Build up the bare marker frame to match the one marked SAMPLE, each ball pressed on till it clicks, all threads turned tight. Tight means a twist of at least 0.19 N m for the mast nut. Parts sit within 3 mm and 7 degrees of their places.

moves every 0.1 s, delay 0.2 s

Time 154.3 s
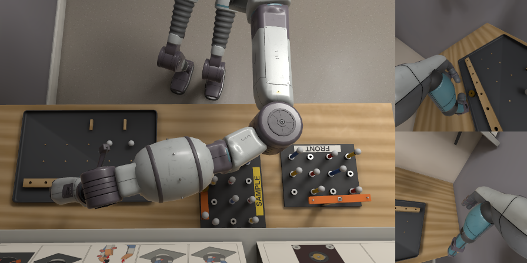C575 R335711323500600500454500411119t521486652i530630654m506630655e325728433 L412764274501600500600499509019t524470634i525415635m509446593e544724310

L501515500500500501500e502509500
L501506501e502503500
L500500500
hold
L500501500
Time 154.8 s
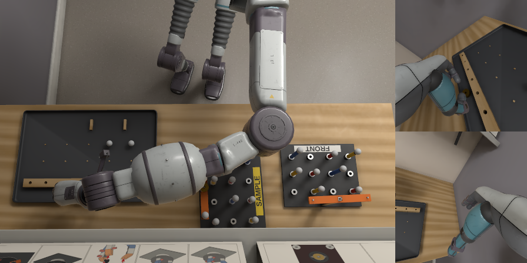C575 R335711323500600500454500411119t521486652i530630654m506630655e325728433 L410777274501600500600499508019t524470634i525415635m509446593e543731310

L501509499
L502517498500501501500
L502521498
L501519499
L500514500
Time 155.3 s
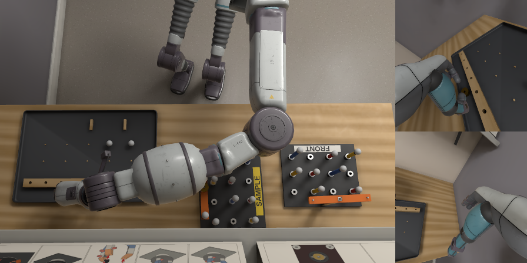C575 R335711323500600500454500411119t521486652i530630654m506630655e325729433 L410780273500600500600500507019t524470634i525415635m509446593e543733310

L500510501t500499500i500502500
L500507501t500495500i500505500
L501505500
Li501505500
Li501505500
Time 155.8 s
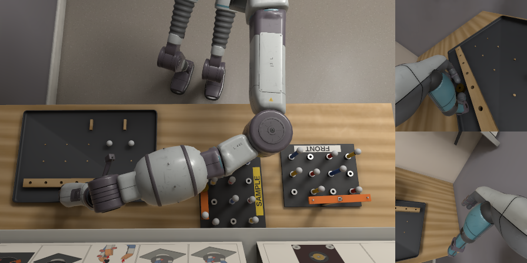C575 R335711323500600500454500411119t521486652i530630654m506630655e325729433 L410787273500600500600500507017t524468634i526417635m509446593e544737310

Lt500498499
Lt500501499i500500499m500500499
Lt500499499i500501499m500500496
hold
L500497500t500497499i500503499m500500496
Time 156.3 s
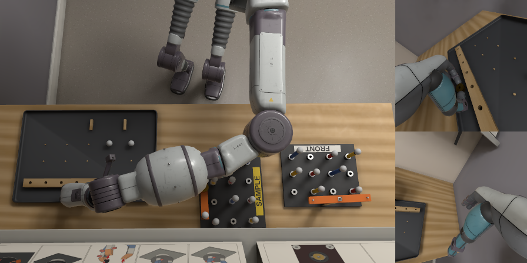C575 R335711323500600500454500411119t521486652i530630654m506630655e325729433 L411788273499600500600500507011t524465633i526422635m509446593e544737310

L500494500i500504499m500500496
L499492500t500497499m500500496e501491500
L499491500m500500496e500491500
L500490500t500498500i500502500m500500496
L500490500m500500498
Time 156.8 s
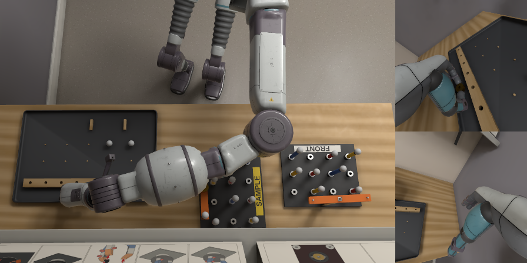C575 R335711323500600500454500411119t521486652i530630654m506630655e325729433 L411786273499600500600501507010t524465633i526422635m509446586e544736310

L500488500m500500501
L500487500t501499499
L500490500
hold
hold
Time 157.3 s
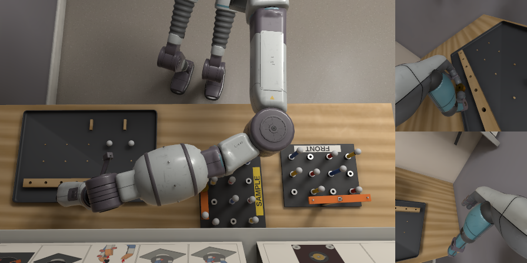C575 R335711323500600500454500411119t521486652i530630654m506630655e325728433 L411781273500600500600500507011t524465633i526422636m509446584e544733310

hold
Le502491500
Le500476499
Le501466500
Le499465501
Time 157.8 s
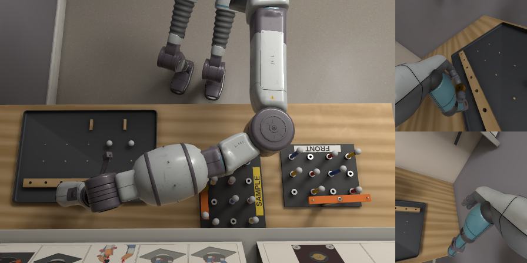C575 R335711323500600500454500411119t521486652i530630654m506630655e325728433 L411780273500600500600500507011t525465633i526422636m509446584e544731310

Le497465502
L500499499e497463504
Lt500498499i501503498e494466504
L500499499500499500500t500498500m500500499e494467505
Re500500501 L501499500e493468506
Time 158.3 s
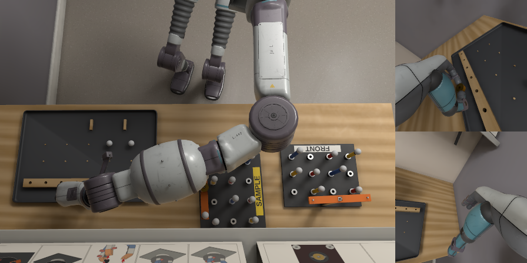C575 R335711323500600500454500411119t521486652i530630654m506630655e325729433 L410780273500600500600500506011t525465633i526422636m509446584e543714311

Li500503499m500500501e493469507
Lm500500501e490472507
L500500499e493480506
hold
hold
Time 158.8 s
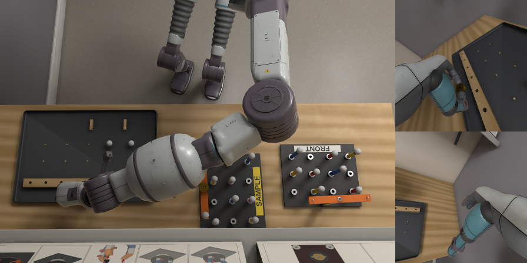C575 R335711323500600500454500411119t521486652i530630654m506630655e325729433 L411780274500600500600500507011t525465634i526423635m509446585e539698314

hold
hold
L501489501
L504477500500499500500
L512464500500497500500e516477507
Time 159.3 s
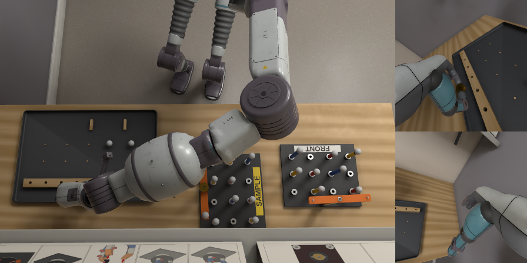C575 R335711323500600500454500411119t521486652i530630654m506630655e325729432 L411780273500600500600500507011t525465634i526423635m509446585e538696315

L522459500500496500500e522471509
L533457499500493500500e534472510
L541463500500490500500e545481509
L548469499501487500500e553489509
L551474499501486500500e555498508
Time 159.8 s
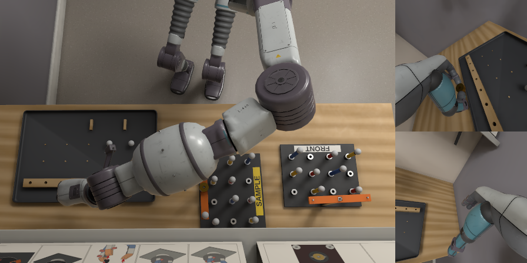C575 R335711323500600500454500411119t521486652i530630654m506630655e325729433 L419763273500600499599500513011t525465634i526423635m509446585e547685318

L553478498501484500500t500497499e557506508
L553481499500482499500e556509510
L552484499500481499500t500496499i500504499m500500499e552509512
L550487500500481499500m500499498e547514511
L549489499501481499500i501504499m500499497e545513513
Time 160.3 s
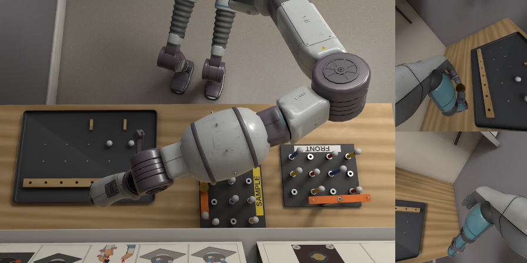C575 R335711323500600500454500411119t521486652i530630654m506630655e325729433 L445749273499600499592501539011t524465634i526423635m509446585e576684323

L548492498501481499500e539512513
L546493498500481499500m500500498e536511514
L544493499500481499500e533513513
L543494499501481499500e530515512
L543494499501481499500e527511513
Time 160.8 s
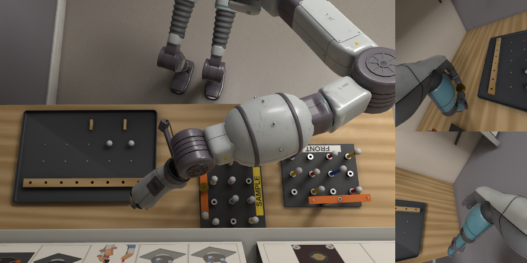C575 R335711323500600500454500411119t521486652i530630654m506630655e325729433 L470744272499600499573501568011t524465634i527423635m509445582e599690330

L542497499500481499500e525514512
L542496499500480499500e522511512
L542497499501480499500e521508513
L541496499501481498500e518503513
L540497500500481498500e517509511
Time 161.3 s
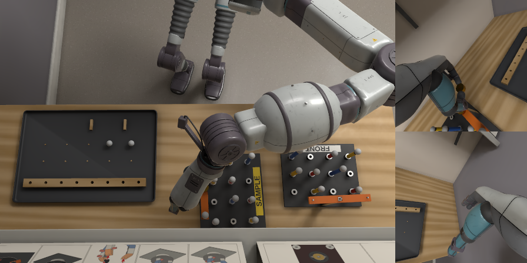C575 R335711323500600500454500411119t521486652i530630654m506630655e325729433 L492741272499600499545501589011t524465634i527423635m509445581e613698338

L541498499500481499500e517512511
L542499499501481499500e516508512
L542499499501481499500
L542499499501481498500
L543499499501481498500
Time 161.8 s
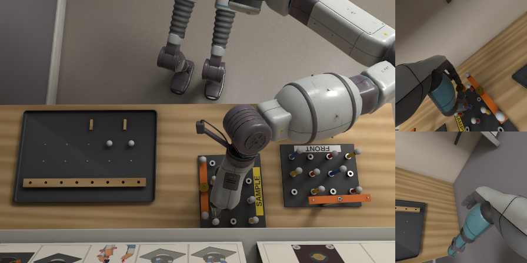C575 R335711323500600500454500411119t521486652i530630654m506630655e325729433 L514739271499600499512501599011t524465634i527423635m509445581e624702345

L543499499501481499500e513503513
L544500499500480499500e513501514
L545500499500480498500
L546500499501481498500
L548500498501481499500
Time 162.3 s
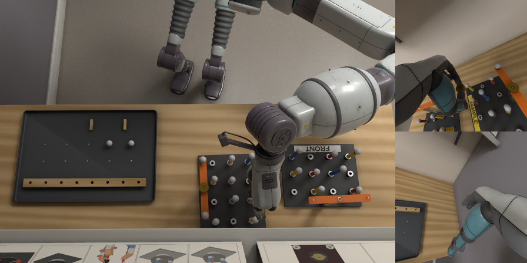C575 R335711323500600500454500411119t521486652i530630654m506630655e325729433 L536738271499600499478501597011t524465634i527423635m509445581e632704353

L549500498501481499500e514507515
L552501499501481499500e513504516
L555501499501481499500
L556502498501482499500
L556504498501483499500
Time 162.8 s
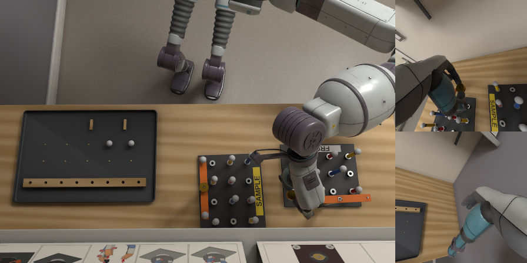C575 R335711323500600500454500411119t521486652i530630654m506630655e325729433 L562738270499600499446500584011t524465634i527423635m509445581e639708361

L554505498501485499500
L550507498501488499500t502496498
L537511499501492498500
L522513499500495498500
L508510499500498499500t500497499
